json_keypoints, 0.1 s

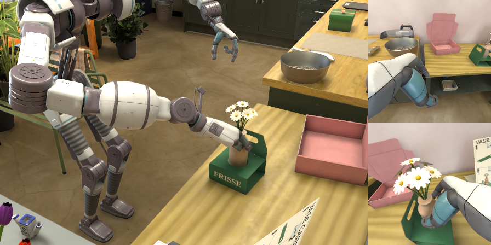R 865 -173 151, 18 64 -75, 96 -27 0, 39, tips 22 16 154, 21 95 155, 9 56 79. L 549 396 199, 7 -54 -84, -99 -14 1, 47, tips 21 -12 153, 21 -104 155, 9 -54 93. Base. Camera 1254 -1212 918, -43 74 -53, 87 49 -2
{"right": {"points": [843.2, -250.1, 240.6, 836.3, -165.0, 151.3, 893.3, -181.2, 151.1], "thumb": [21.7, 15.9, 153.6], "index": [21.2, 95.1, 154.7], "middle": [8.7, 55.9, 78.6]}, "left": {"points": [540.5, 460.6, 300.1, 515.8, 391.2, 199.7, 581.9, 400.5, 199.2], "thumb": [21.3, -11.9, 153.2], "index": [21.0, -103.9, 154.8], "middle": [8.6, -54.2, 92.5]}, "base": [0.0, 0.0, 0.000]}

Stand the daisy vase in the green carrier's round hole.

{"right": {"points": [842.8, -249.8, 215.1, 843.5, -166.7, 125.9, 885.6, -178.7, 125.8], "thumb": [24.8, 34.9, 151.5], "index": [24.0, 76.5, 151.8], "middle": [8.7, 56.0, 78.6]}, "left": {"points": [540.0, 460.7, 300.1, 515.4, 391.2, 199.7, 581.5, 400.5, 199.2], "thumb": [21.3, -11.8, 153.2], "middle": [8.6, -54.2, 92.6]}, "base": [0.1, -0.1, 0.000]}
